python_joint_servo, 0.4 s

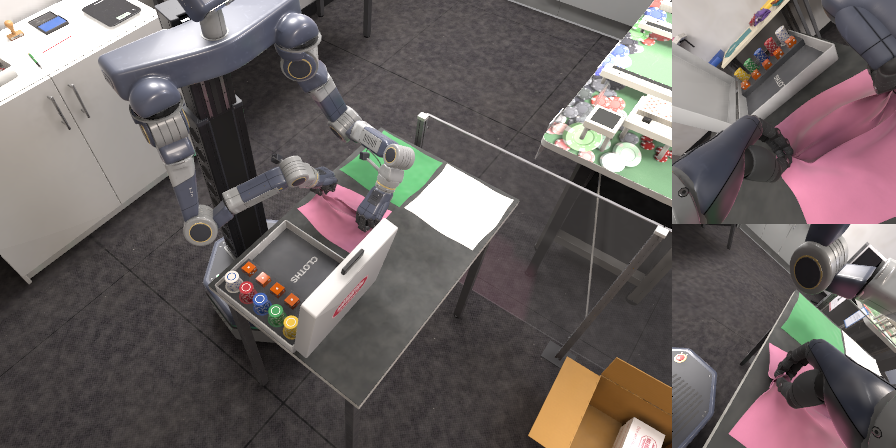R joints 7 24 -73 100 42 -73 -29, 243 139 32, 0 0 -100, -18 98 0, 0, tips 16 47 120, 24 58 125, 6 57 124, -10 43 56, -22 42 51. L joints 54 28 -57 91 59 -92 -68, 432 172 34, 0 0 -100, -18 98 0, 0, tips 16 -47 122, 23 -57 125, 7 -56 125, -10 -43 56, -22 -42 51. Torso joints 596. Base. Camera 1118 -474 1284, -48 37 -80, 63 78 -2
right.servo_j([0.118, 0.423, -1.271, 1.737, 0.735, -1.274, -0.513])
right.gripper.move(0.000)
right.move_thumb(0.016, 0.047, 0.120)
right.move_index(0.024, 0.058, 0.125)
right.move_middle(0.006, 0.057, 0.124)
right.move_ring(-0.010, 0.043, 0.056)
right.move_little(-0.022, 0.042, 0.051)
left.servo_j([0.947, 0.484, -0.999, 1.584, 1.031, -1.609, -1.180])
left.gripper.move(0.000)
left.move_thumb(0.016, -0.047, 0.122)
left.move_index(0.023, -0.057, 0.125)
left.move_middle(0.007, -0.056, 0.125)
left.move_ring(-0.010, -0.043, 0.056)
left.move_little(-0.022, -0.042, 0.051)
torso.move(0.596)
base.move(0.000, 0.000, 0.000)

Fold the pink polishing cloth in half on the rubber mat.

right.servo_j([0.090, 0.452, -1.250, 1.759, 0.746, -1.302, -0.477])
right.move_thumb(0.018, 0.066, 0.111)
right.move_index(0.021, 0.046, 0.119)
right.move_middle(0.005, 0.045, 0.119)
right.move_ring(-0.011, 0.043, 0.056)
right.move_little(-0.021, 0.041, 0.051)
left.servo_j([0.943, 0.503, -0.984, 1.612, 1.048, -1.639, -1.151])
left.move_thumb(0.019, -0.069, 0.110)
left.move_index(0.021, -0.044, 0.120)
left.move_middle(0.005, -0.042, 0.118)
left.move_ring(-0.010, -0.042, 0.056)
